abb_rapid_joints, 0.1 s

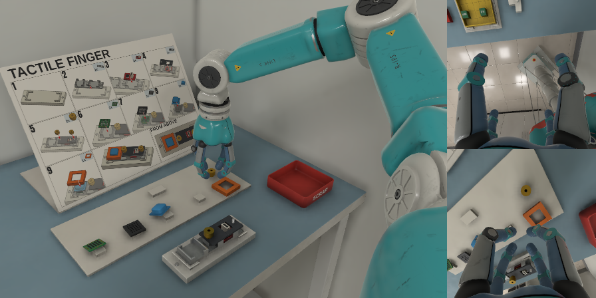R joints 12 109 -39 90 -68 64 18, 310 -654 73, 0 0 -100, -88 48 0, 28, tips 0 -20 123, 20 0 123, 0 21 123, -20 0 123. L joints 106 18 -66 75 -77 100 -9, 416 -49 260, 0 0 -100, 0 -100 0, 126, tips 0 73 123, 73 0 123, 0 -73 123, -73 0 123. Torso joints 472. Camera 208 36 536, 10 -85 -51, -99 -14 4
T_ROB_R: MoveAbsJ [12.2,109.4,-38.7,89.7,-68.0,64.4,18.3], vmax, fine, tool0;
T_ROB_R: g_MoveTo 27.8;
T_ROB_R: Set_thumb [0.0,-20.4,123.4];
T_ROB_R: Set_index [20.3,0.0,123.3];
T_ROB_R: Set_middle [0.0,20.8,123.5];
T_ROB_R: Set_ring [-20.3,0.0,123.4];
T_ROB_L: MoveAbsJ [106.3,18.0,-65.9,74.5,-77.1,100.1,-9.4], vmax, fine, tool0;
T_ROB_L: g_MoveTo 126.1;
T_ROB_L: Set_thumb [0.0,72.7,123.1];
T_ROB_L: Set_index [72.8,0.0,123.1];
T_ROB_L: Set_middle [0.0,-72.8,123.1];
T_ROB_L: Set_ring [-72.8,0.0,123.1];
Set_torso [472.1];

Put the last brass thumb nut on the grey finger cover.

T_ROB_R: MoveAbsJ [14.1,104.4,-37.3,78.9,-69.7,69.9,-14.8], vmax, fine, tool0;
T_ROB_R: g_MoveTo 27.7;
T_ROB_R: Set_thumb [0.0,-20.8,122.9];
T_ROB_R: Set_index [21.1,0.0,123.4];
T_ROB_R: Set_middle [0.0,20.7,123.5];
T_ROB_R: Set_ring [-19.6,0.0,123.4];
